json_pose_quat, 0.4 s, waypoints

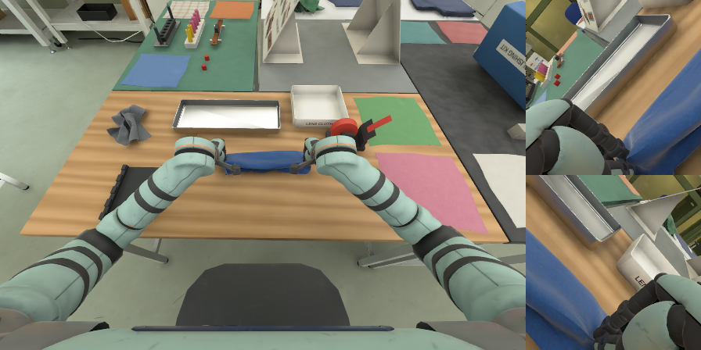R 477 -133 864, 9 0 -100, 100 0 9, 0, tips 13 33 105, 18 40 105, 4 39 106. L 474 122 862, 8 0 -100, -100 0 -8, 0, tips 13 -32 105, 18 -43 106, 3 -40 104. Base. Head 0 52. Camera 134 0 1348, 51 0 -86, 0 -100 0
{"right": {"position": [0.477, -0.133, 0.864], "rotation": [0.031, 0.706, 0.707, 0.029], "gripper": 0.000, "thumb": [0.013, 0.033, 0.105], "index": [0.018, 0.040, 0.105], "middle": [0.004, 0.039, 0.106]}, "left": {"position": [0.474, 0.122, 0.862], "rotation": [0.028, -0.707, 0.707, -0.029], "gripper": 0.000, "thumb": [0.013, -0.032, 0.105], "index": [0.018, -0.043, 0.106], "middle": [0.003, -0.040, 0.104]}, "base": [0.000, 0.000, 0.000], "head": [-0.001, 0.900]}

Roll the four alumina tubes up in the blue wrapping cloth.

{"right": {"position": [0.461, -0.133, 0.878], "rotation": [0.038, 0.705, 0.707, 0.035], "gripper": 0.001, "thumb": [0.017, 0.060, 0.091], "index": [0.015, 0.022, 0.095], "middle": [0.004, 0.029, 0.100]}, "left": {"position": [0.459, 0.122, 0.876], "rotation": [0.033, -0.706, 0.706, -0.033], "thumb": [0.016, -0.062, 0.090], "index": [0.015, -0.023, 0.096], "middle": [0.004, -0.033, 0.100]}, "base": [0.001, 0.001, -0.001], "head": [0.003, 0.889]}
